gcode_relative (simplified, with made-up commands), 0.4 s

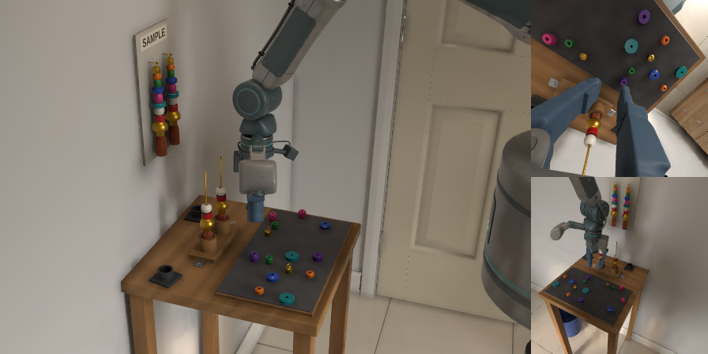R 603 164 908, -4 9 -99, -55 83 10, 30. Base. Camera -44 1178 1609, 47 -76 -45, -85 -53 1

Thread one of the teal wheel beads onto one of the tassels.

G91 G1 X-60.7 Y-17.3 Z-36.9 A0.9 B0.9 C0.0 S30.3
